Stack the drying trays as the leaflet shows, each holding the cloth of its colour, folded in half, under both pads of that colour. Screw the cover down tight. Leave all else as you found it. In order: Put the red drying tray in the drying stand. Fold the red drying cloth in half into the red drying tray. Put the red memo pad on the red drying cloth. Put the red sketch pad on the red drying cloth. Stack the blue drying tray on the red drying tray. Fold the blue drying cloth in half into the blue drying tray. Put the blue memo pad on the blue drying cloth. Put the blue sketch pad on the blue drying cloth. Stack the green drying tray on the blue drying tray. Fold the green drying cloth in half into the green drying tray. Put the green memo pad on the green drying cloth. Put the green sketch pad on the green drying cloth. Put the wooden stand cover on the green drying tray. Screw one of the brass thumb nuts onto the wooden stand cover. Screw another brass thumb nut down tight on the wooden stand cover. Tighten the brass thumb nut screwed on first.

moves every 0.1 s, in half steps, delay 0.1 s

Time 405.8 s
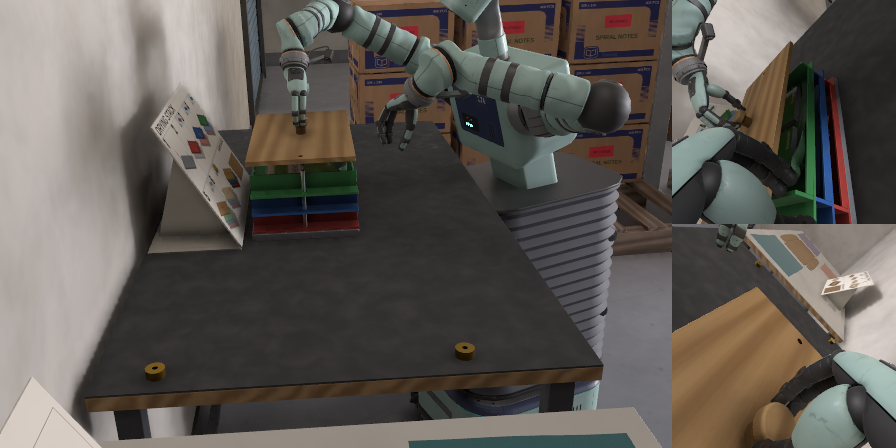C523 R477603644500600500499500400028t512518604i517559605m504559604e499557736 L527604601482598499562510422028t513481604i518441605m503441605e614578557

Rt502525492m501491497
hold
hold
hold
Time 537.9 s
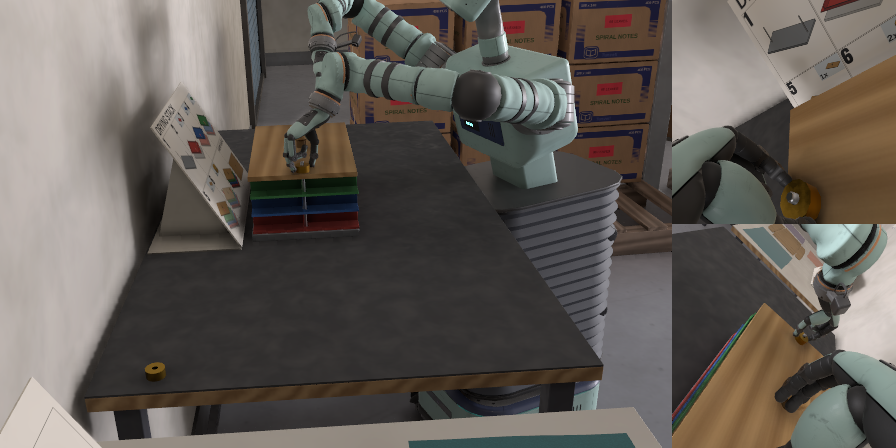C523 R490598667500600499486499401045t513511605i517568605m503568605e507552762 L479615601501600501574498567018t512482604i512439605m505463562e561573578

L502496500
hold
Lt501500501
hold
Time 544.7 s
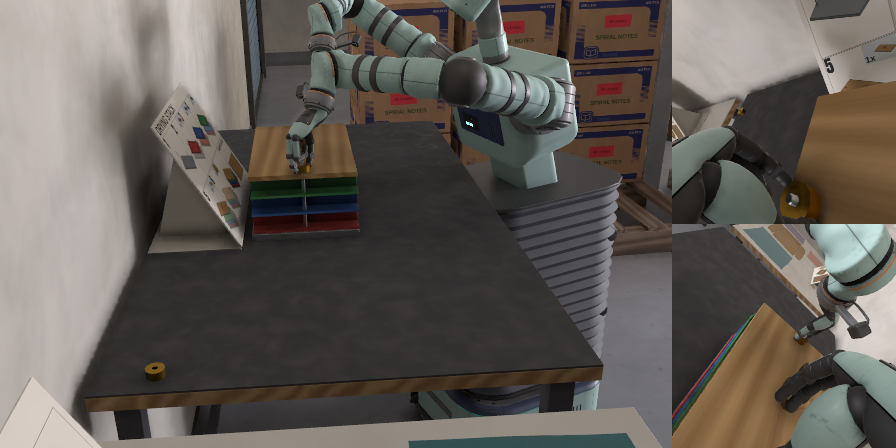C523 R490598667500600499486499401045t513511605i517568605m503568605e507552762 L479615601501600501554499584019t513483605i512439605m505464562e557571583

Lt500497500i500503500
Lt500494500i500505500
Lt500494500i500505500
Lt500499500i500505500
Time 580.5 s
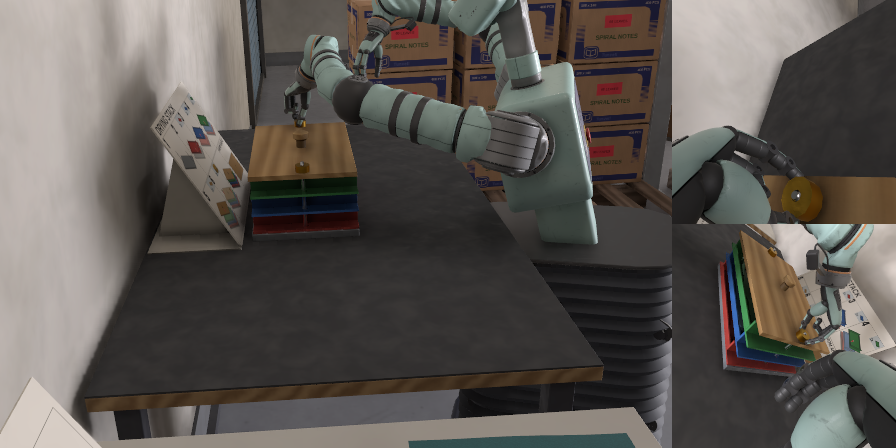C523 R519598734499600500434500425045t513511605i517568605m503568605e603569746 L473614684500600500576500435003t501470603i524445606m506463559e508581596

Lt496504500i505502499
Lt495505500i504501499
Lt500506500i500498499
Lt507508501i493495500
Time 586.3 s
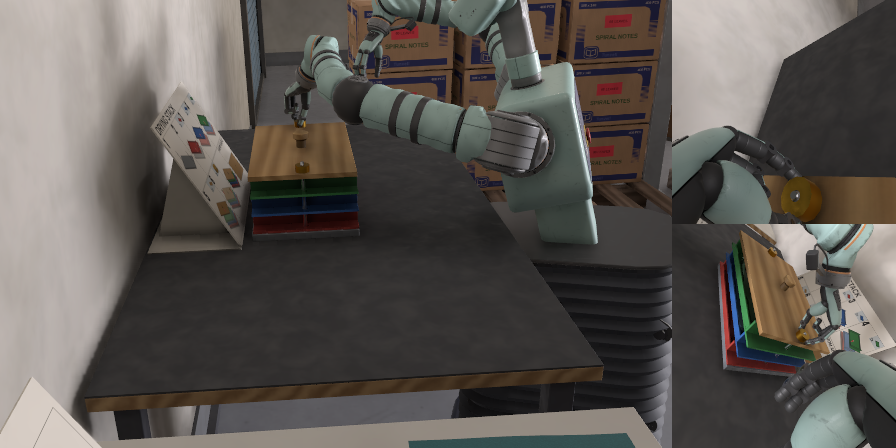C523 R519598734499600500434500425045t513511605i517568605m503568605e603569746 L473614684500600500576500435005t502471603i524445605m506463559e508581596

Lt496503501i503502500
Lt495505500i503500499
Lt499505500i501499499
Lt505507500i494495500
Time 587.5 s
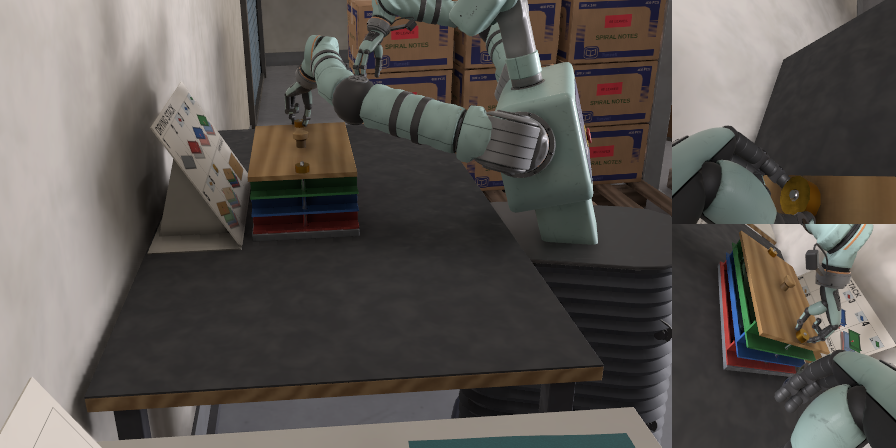C523 R519598734499600500434500425045t513511605i517568605m503568605e603569746 L473614684500600500576500435013t513478604i512443605m506463559e508581596

Lt497485496i504515496
Lt498485497i504515496
Lt498484497i504516496
Lt499484497i503516495
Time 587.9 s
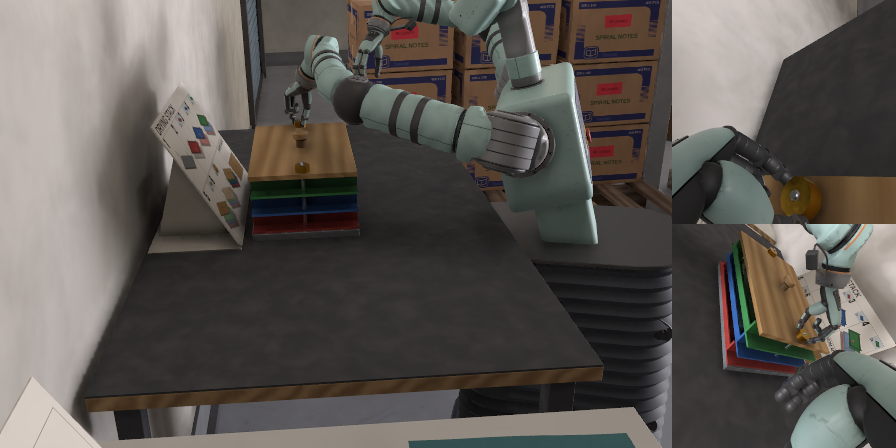C523 R519598734499600500434500425045t513511605i517568605m503568605e603569746 L473614684500600500576500435010t506475604i517443606m506463559e508581596

Lt500484497i502517495
Lt502484497i500518495
Lt504486498
Lt497502501i504503500
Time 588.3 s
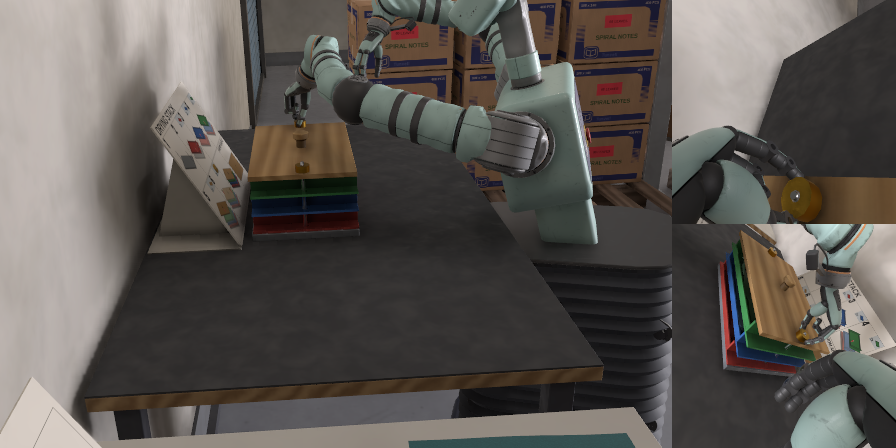C523 R519598734499600500434500425045t513511605i517568605m503568605e603569746 L473614684500600500576500435003t500469603i525446606m506463559e508581596

Lt496505501i505501500
Lt496507500i503500499
Lt502508500i497496499
Lt510509500i490494499
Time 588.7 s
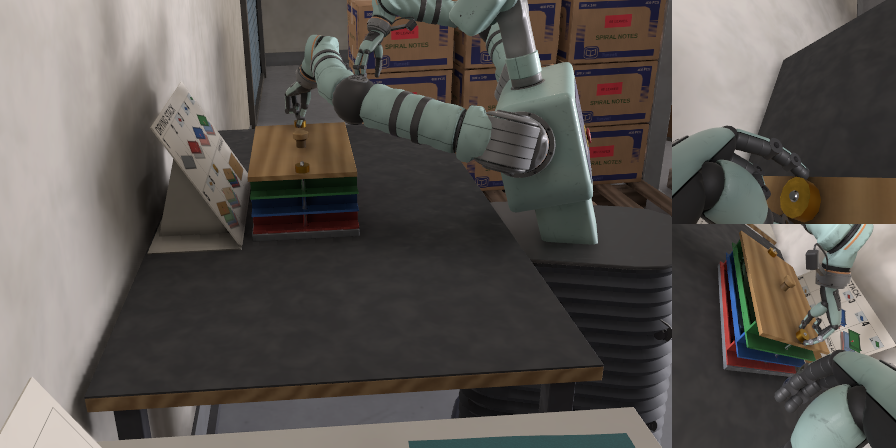C523 R519598734499600500434500425045t513511605i517568605m503568605e603569746 L473614684500600500576500435009t497475604i528445605m506463559e508581596

Lt515508500i485494500
Lt514504500i487497500
Lt508497499i493504499
Lt504489498i499511498
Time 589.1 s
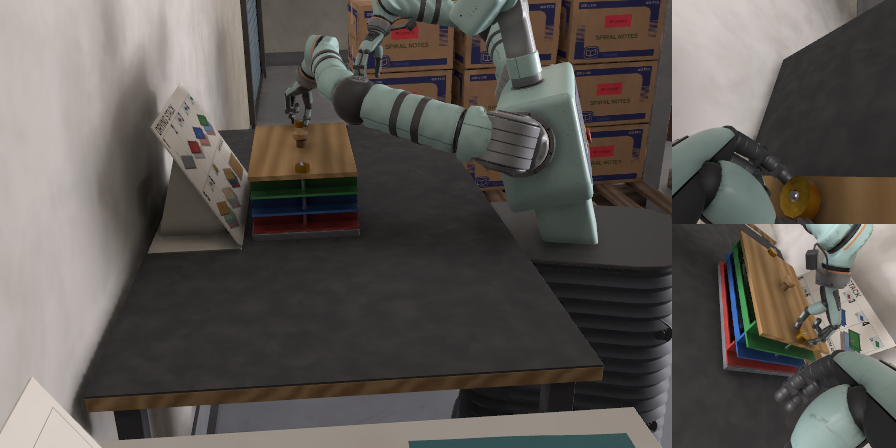C523 R519598734499600500434500425045t513511605i517568605m503568605e603569746 L473614684500600500576500435017t513481604i513440605m506463559e508581596

Lt502484497i502516497
Lt498486497i502515497
Lt497486497
Li503515496
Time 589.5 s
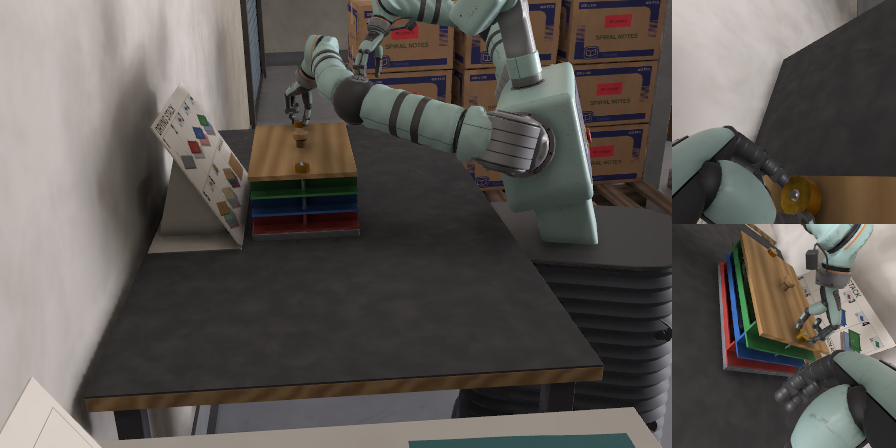C523 R519598734499600500434500425045t513511605i517568605m503568605e603569746 L473614684500600500576500435012t511478604i513443605m506463559e508581596

Lt498485496i504515495
Lt498485496i504516495
Lt499484496i504516495
Lt500484497i503517495
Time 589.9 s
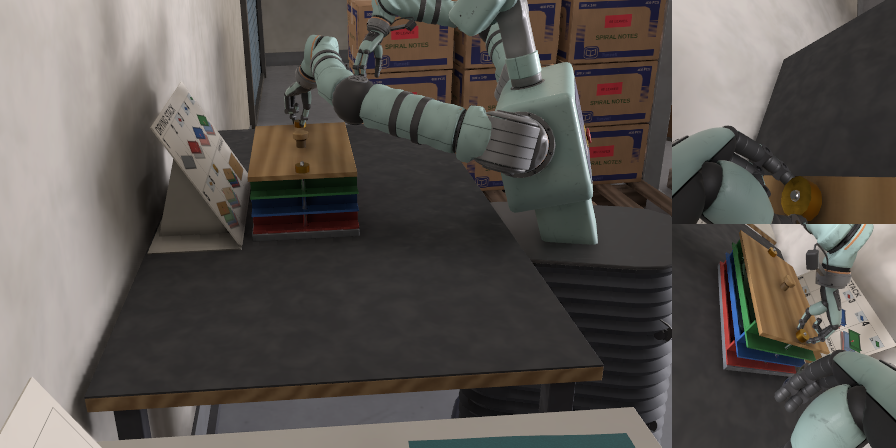C523 R519598734499600500434500425045t513511605i517568605m503568605e603569746 L473614684500600500576500435009t506475603i518444605m506463559e508581596

Lt501484498
Lt503485498i499517495
Lt497500501i503504500
Lt495503501i504502500
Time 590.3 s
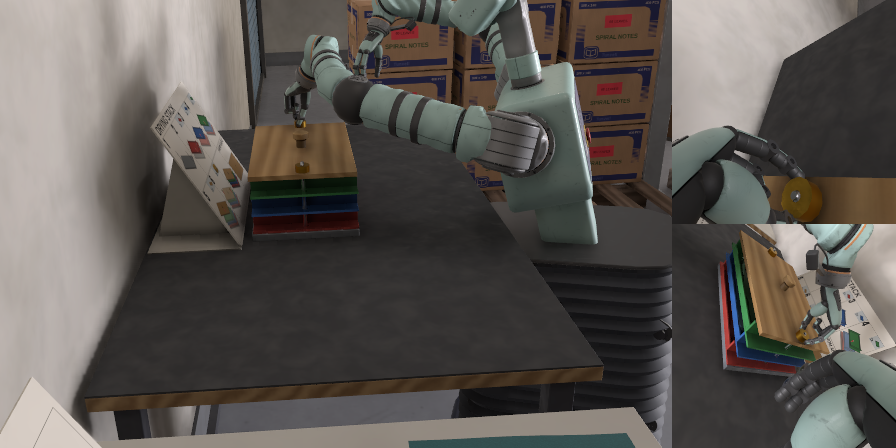C523 R519598734499600500434500425045t513511605i517568605m503568605e603569746 L473614684500600500576500435003t500470603i526446606m506463559e508581596

Lt495505501i503500500
Lt500506500i500498499
Lt507508499i493495499
Lt514508500i487494500
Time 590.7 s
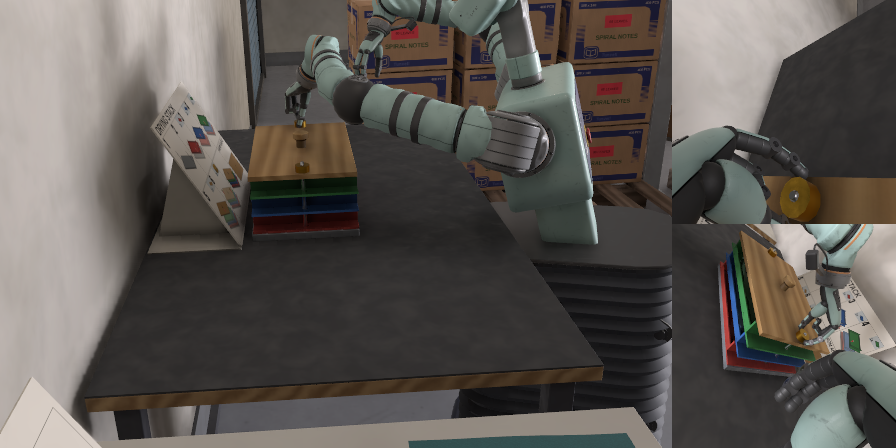C523 R519598734499600500434500425045t513511605i517568605m503568605e603569746 L473614684500600500576500435011t499476604i526443605m506463559e508581596

Lt515506499i485495500
Lt511501500i490500500
Lt505492499i496508499
Lt502486497i501515497
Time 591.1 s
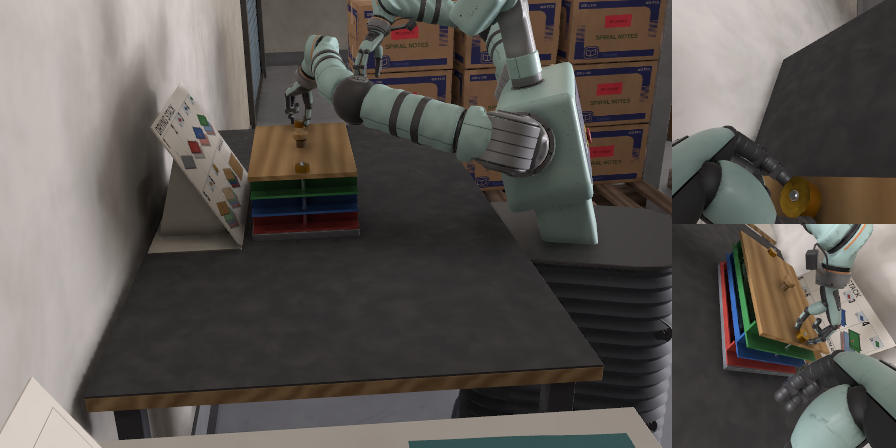C523 R519598734499600500434500425045t513511605i517568605m503568605e603569746 L473614684500600500576500435015t513480604i512441605m506463559e508581596

Lt501484496i502516496
Lt498486496
Lt497486496i503515496
Lt497485496i504515496
Li505515496
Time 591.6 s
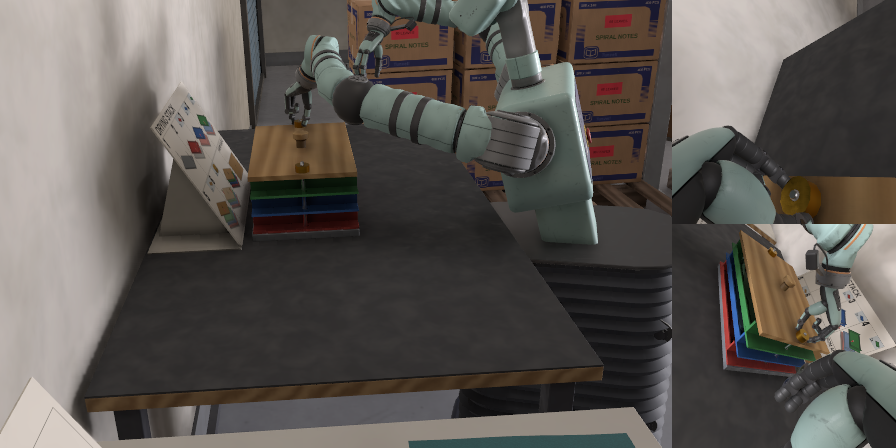C523 R519598734499600500434500425045t513511605i517568605m503568605e603569746 L473614684500600500576500435012t510477603i513443605m506463559e508581596

Lt498484497i504516496
Lt499484497i503517495
Lt500484497
Lt503485498i500517495
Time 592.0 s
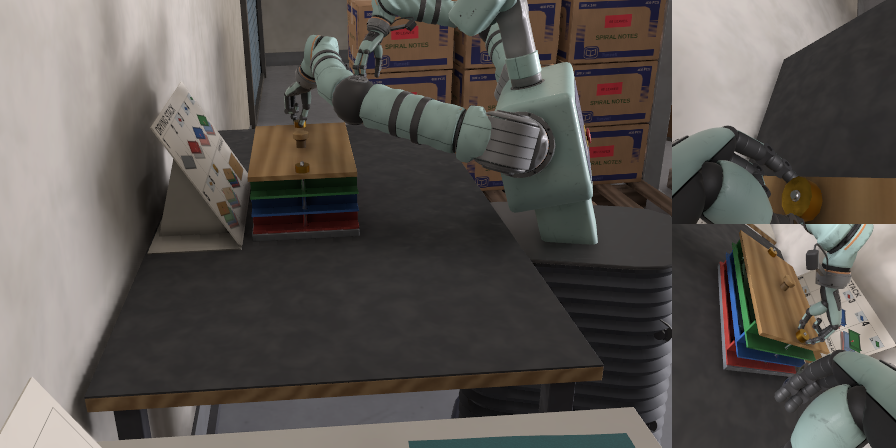C523 R519598734499600500434500425045t513511605i517568605m503568605e603569746 L473614684500600500576500435007t503473603i521444606m506463559e508581596

Lt504486498i498517495
Lt497502501i504503500
Lt495505501i504500500
Lt497508501i502498500
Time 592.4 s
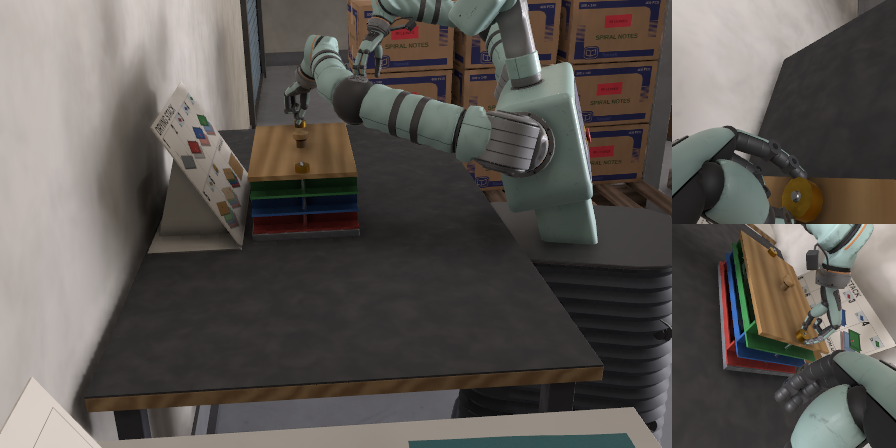C523 R519598734499600500434500425045t513511605i517568605m503568605e603569746 L473614684500600500576500435002t498469603i528446606m506463559e508581596

Lt504509500i496495499
L502498496t511509500i488493499
Lt516508500i485494500
Lt513503500i488498500
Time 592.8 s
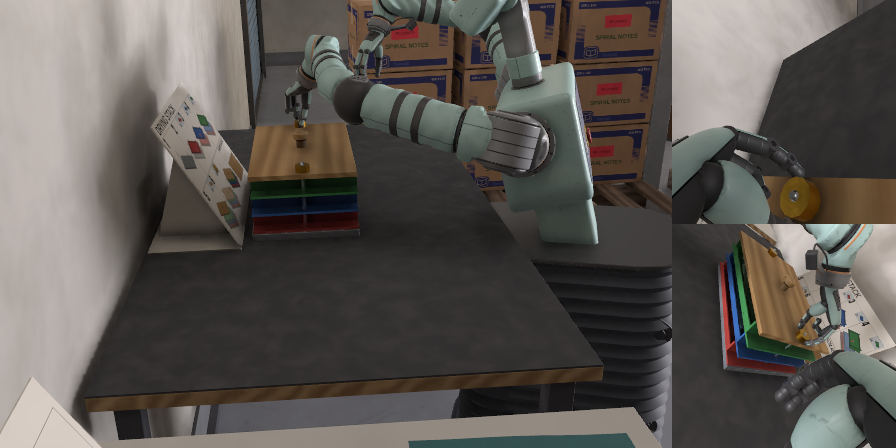C523 R519598734499600500434500425045t513511605i517568605m503568605e603569746 L473614684500600500576500435016t504479604i521440605m506463559e508581596

Lt507496499i494506499
Lt503488498i500513498
Lt501484496i502516496
Lt497486496i502515496
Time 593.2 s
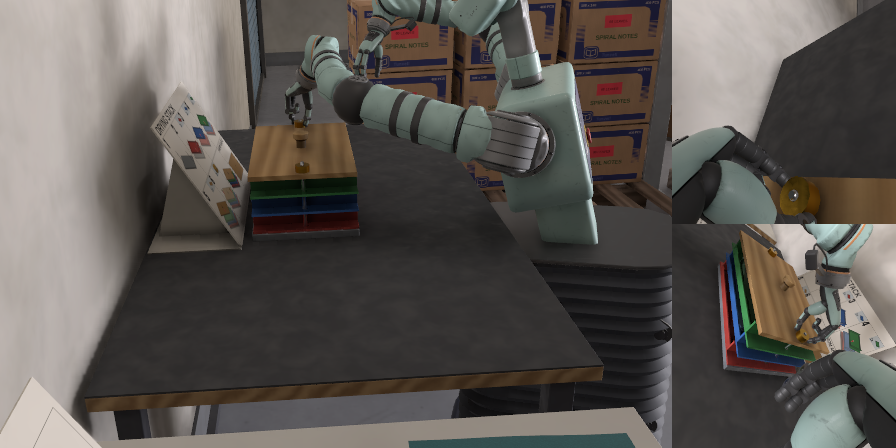C523 R519598734499600500434500425045t513511605i517568605m503568605e603569746 L473614684500600500576500435013t514478604i513442605m506463559e508581596

Lt497486496i502515496
Lt497485496i504515496
Lt497485496
Lt497484496i504516495
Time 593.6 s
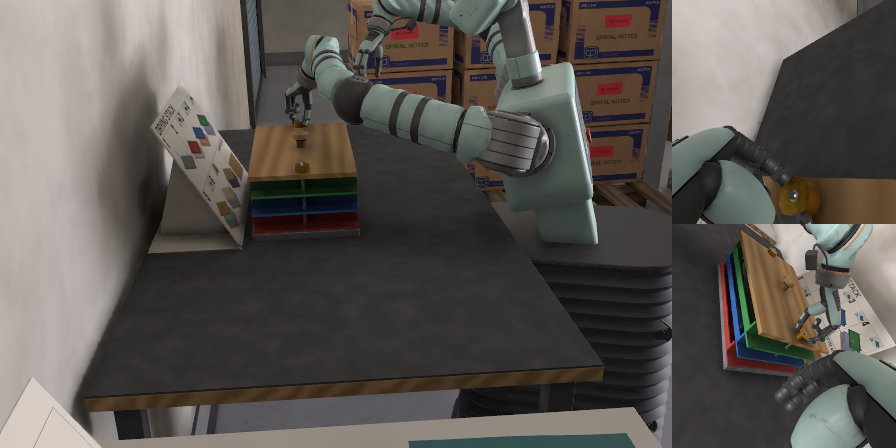C523 R519598734499600500434500425045t513511605i517568605m503568605e603569746 L473614684500600500576500435012t509478604i515443605m506463559e508581596

Lt498483497i503517496
Lt499483497i502517495
Lt501483497i501518495
Lt503483497
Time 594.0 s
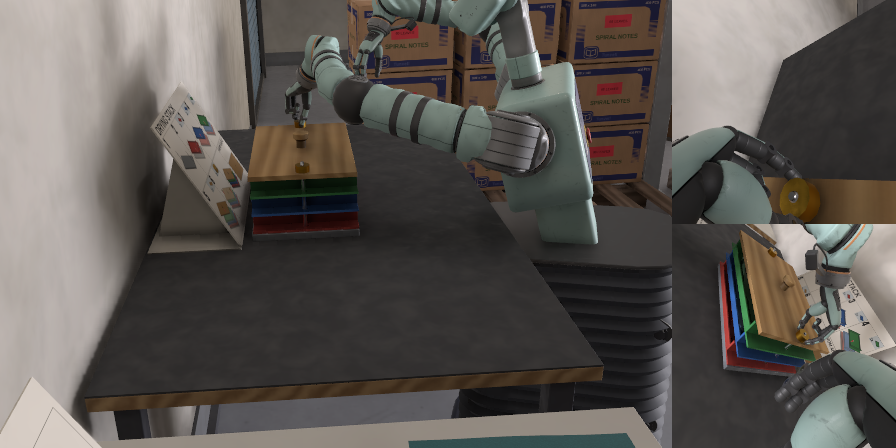C523 R519598734499600500434500425045t513511605i517568605m503568605e603569746 L473614684500600500576500435007t503473604i523445606m506463559e508581596

Lt496499500i503504500
Lt494502500i503500500
Lt495504500
Lt500506500i498497499
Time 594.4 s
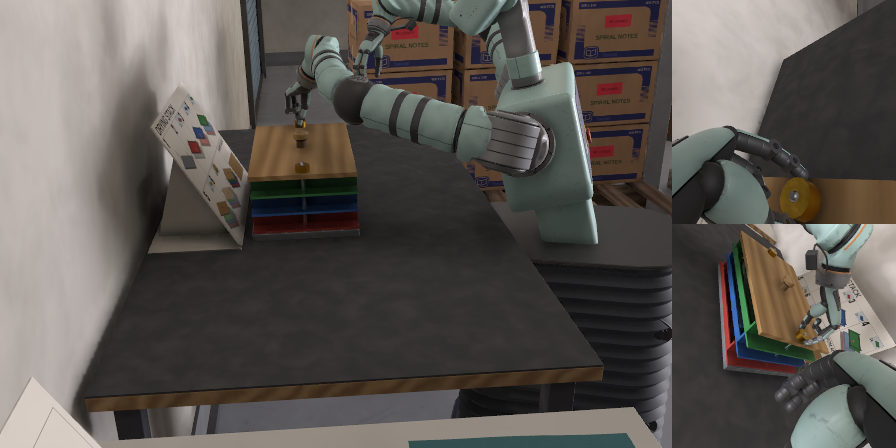C523 R519598734499600500434500425045t513511605i517568605m503568605e603569746 L473614684500600500576500435007t496474604i529446606m506463559e508581596

Lt509508500i492494499
Lt515508500i486493500
Lt515505500i486496500
Lt510499500i492502500
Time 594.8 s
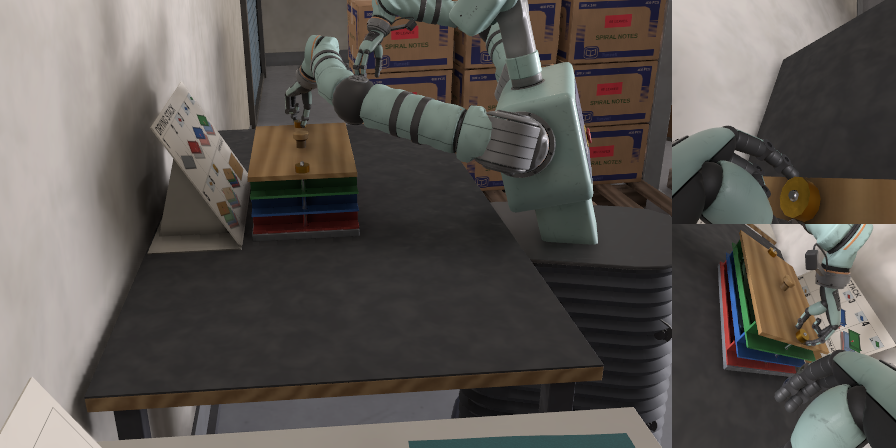C523 R519598734499600500434500425045t513511605i517568605m503568605e603569746 L473614684500600500576500435019t510482604i516438605m506463559e508581596

Lt505491498i498510498
Lt501485497i501516497
Lt497486496i502516496
hold
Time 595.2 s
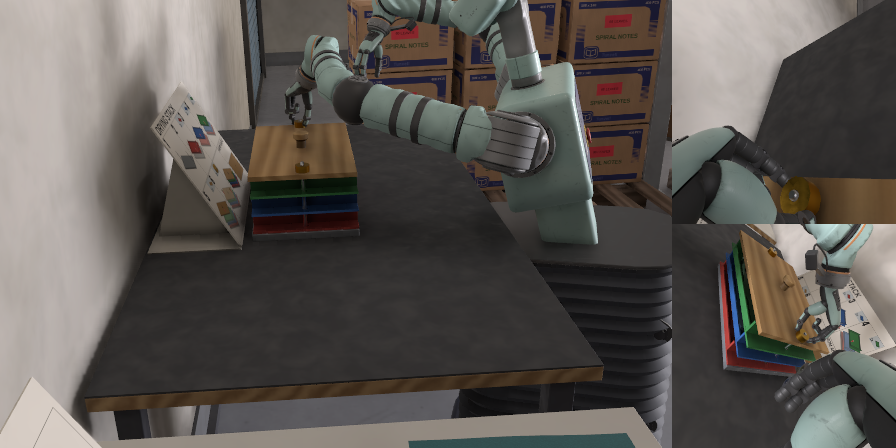C523 R519598734499600500434500425045t513511605i517568605m503568605e603569746 L473614684500600500576500435013t513478604i513443605m506463559e508581596

Lt497486497i503515496
Lt497486497i504515496
Lt497485496i504516495
Lt498484496i504517495
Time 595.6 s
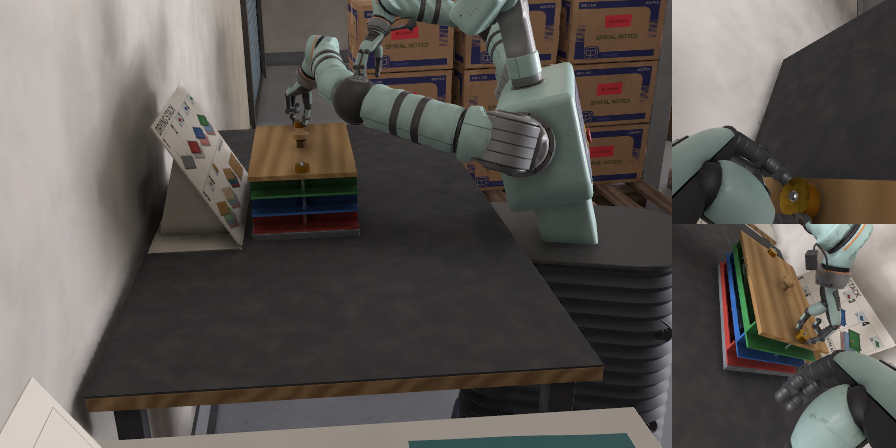C523 R519598734499600500434500425045t513511605i517568605m503568605e603569746 L473614684500600500576500435012t509477604i517443605m506463559e508581596

Lt498483497
Li501518495
Lt501483497
Lt496498500i503505500
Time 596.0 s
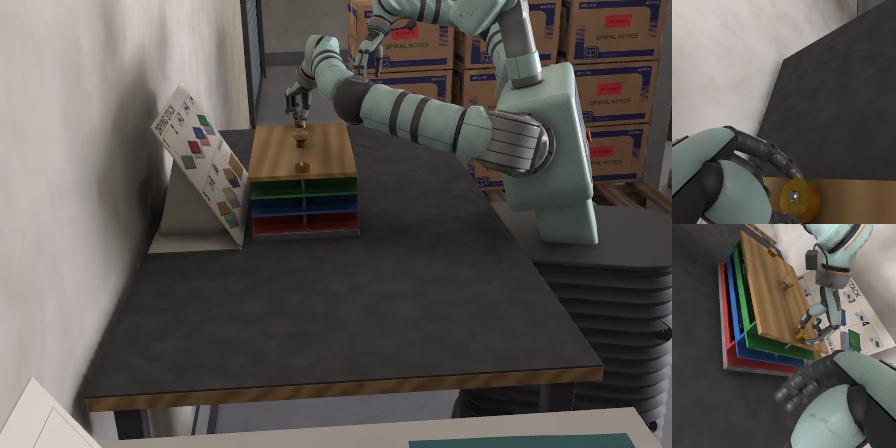C523 R519598734499600500434500425045t513511605i517568605m503568605e603569746 L473614684500600500576500435005t502472604i525446605m506463559e508581596

Lt495501500i503502500
Lt495503500i503500499
Lt498504500i500498499
Lt505507500i494495499
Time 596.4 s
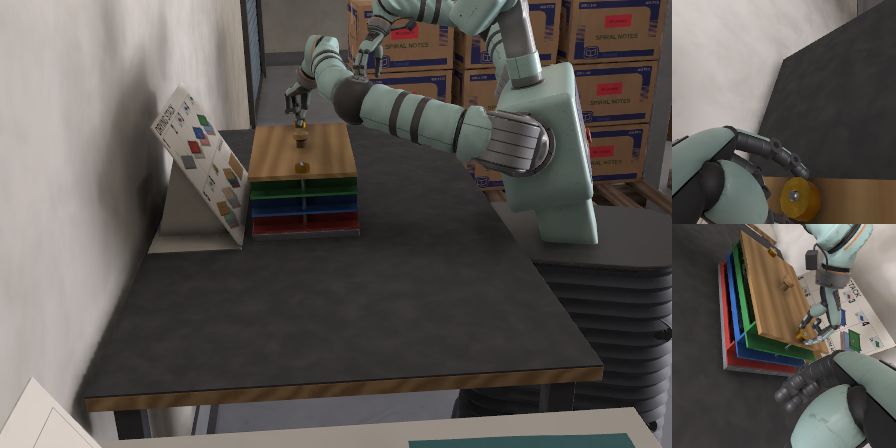C523 R519598734499600500434500425045t513511605i517568605m503568605e603569746 L473614684500600500576500435008t497474604i529445605m506463559e508581596

Lt512508500i487493500
Lt516507500i485495500
Lt512502500i489500500
Lt506494499i495507499
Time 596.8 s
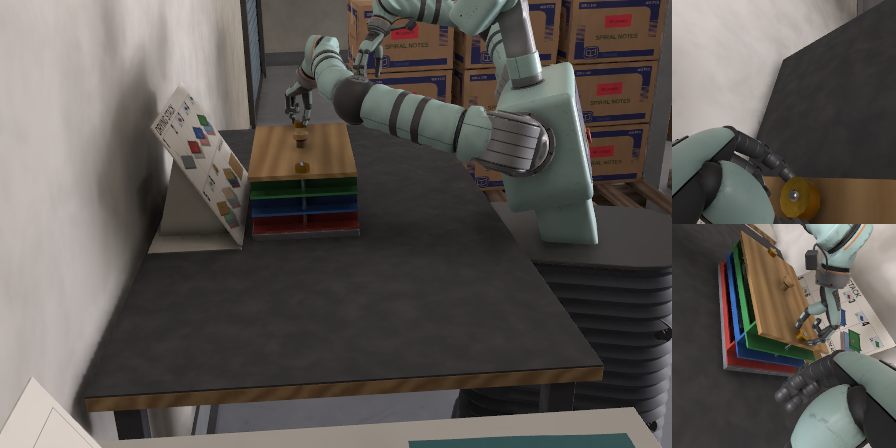C523 R519598734499600500434500425045t513511605i517568605m503568605e603569746 L473614684500600500576500435018t512482604i513439605m506463559e508581596

Lt502487497i500514498
Lt501484496i502516496
Lt498487497
Lt497487497i503515496
Lt497486497i504515496
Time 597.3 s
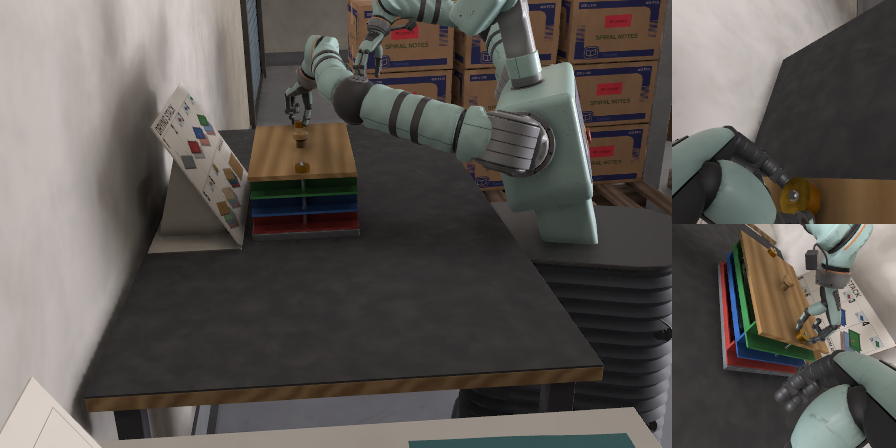C523 R519598734499600500434500425045t513511605i517568605m503568605e603569746 L473614684500600500576500435012t513478604i512442605m506463559e508581596

Lt497485496i505516495
Lt497484496
Lt498484496i503517495
Lt499483497i502518495
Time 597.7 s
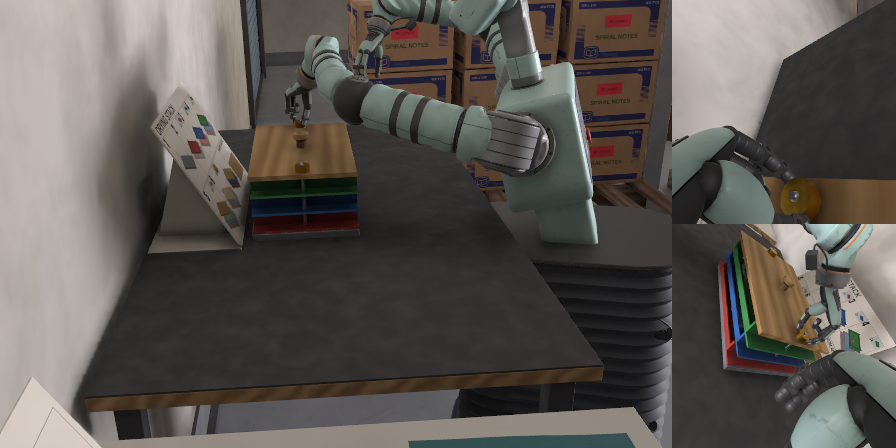C523 R519598734499600500434500425045t513511605i517568605m503568605e603569746 L473614684500600500576500435011t507476604i519443605m506463559e508581596

Lt500483497
Li497518495
Lt496500500i502503500
Lt494503500i503501499
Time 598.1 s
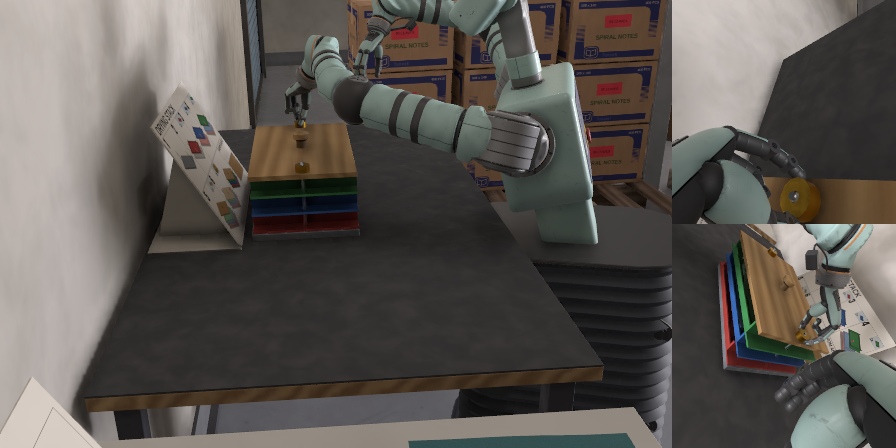C523 R519598734499600500434500425045t513511605i517568605m503568605e603569746 L473614684500600500576500435004t501471603i527446606m506463559e508581596

Lt496504500i502499499
Lt502506500i497496499
Lt510508500i490494500
Lt515508500i485494500
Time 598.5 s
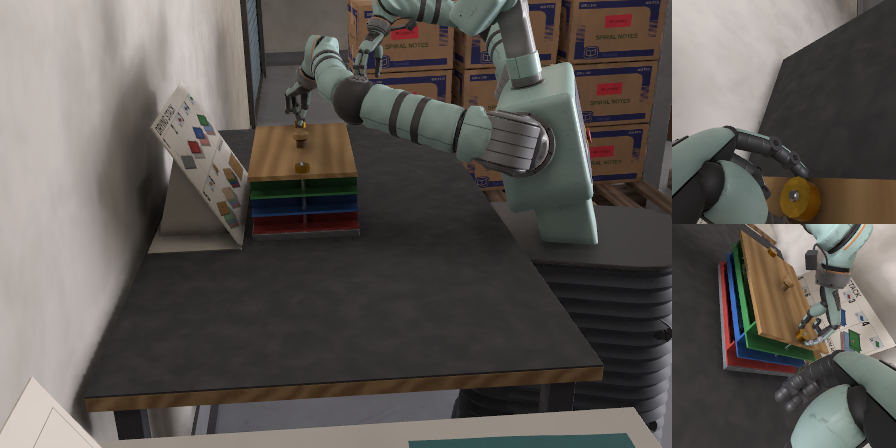C523 R519598734499600500434500425045t513511605i517568605m503568605e603569746 L473614684500600500576500435011t499476604i527443605m506463559e508581596

Lt514504500i487498500
Lt508498500i493504500
Lt503489498i498511498
Lt501484497i501516497
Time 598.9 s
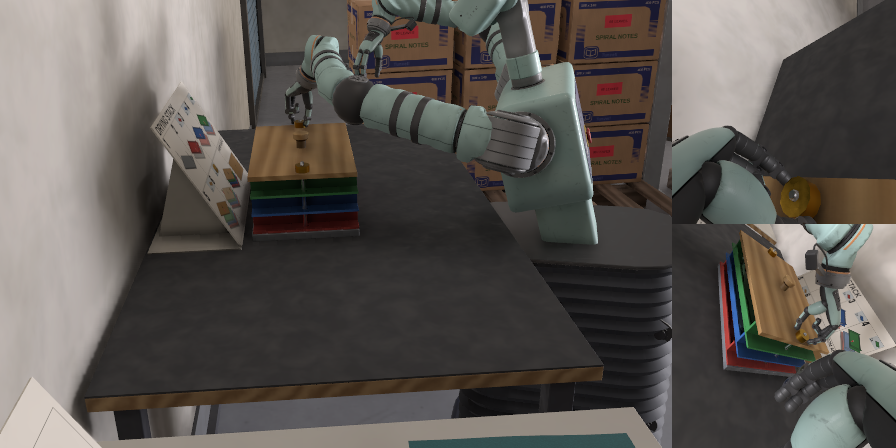C523 R519598734499600500434500425045t513511605i517568605m503568605e603569746 L473614684500600500576500435016t514480604i513440605m506463559e508581596

Lt498486496i503516496
hold
Lt497486497i503516496
Lt497486496i503516495
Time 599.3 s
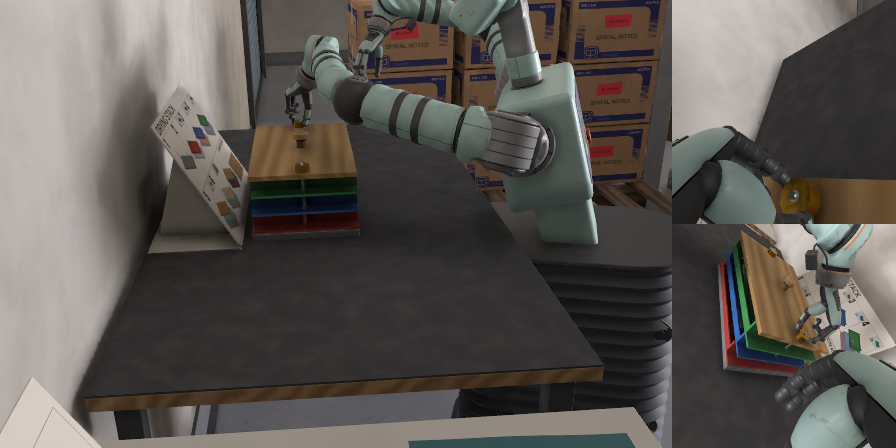C523 R519598734499600500434500425045t513511605i517568605m503568605e603569746 L473614684500600500576500435012t512477604i514442605m506463559e508581596

Lt497485496i504517495
Lt497484496i504517495
Lt498483497i503518495
Lt499483497i500518495
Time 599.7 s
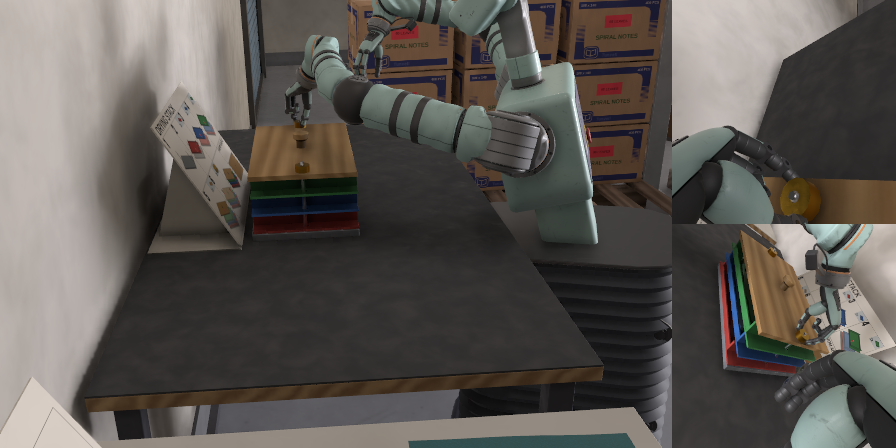C523 R519598734499600500434500425045t513511605i517568605m503568605e603569746 L473614684500600500576500435010t505475604i522443606m506463559e508581596

Lt501483497i498518495
Lt495498500i502505500
Lt495501500i504502499
Lt495503500i503501499
